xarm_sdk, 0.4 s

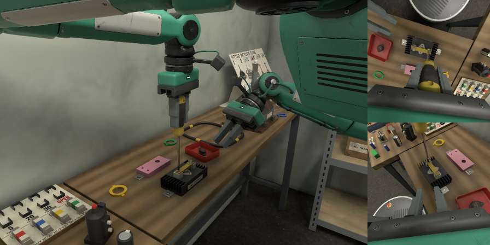R 391 30 103, 2 77 -64, 100 -3 -1, 24. L 401 164 189, 0 2 -100, -44 90 2, 31. Camera -116 492 414, 78 -51 -35, -55 -83 0
right.set_servo_cartesian([391.1, 30.4, 102.9, -179.2, -50.5, 87.5])
right.set_gripper_position(183)
left.set_servo_cartesian([400.8, 164.2, 189.4, 179.0, 0.2, -154.1])
left.set_gripper_position(240)

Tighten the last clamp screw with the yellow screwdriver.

right.set_servo_cartesian([391.5, 30.6, 102.6, -179.1, -50.4, 87.5])
left.set_servo_cartesian([401.3, 165.5, 182.6, 179.2, 0.6, -160.3])
left.set_gripper_position(0)
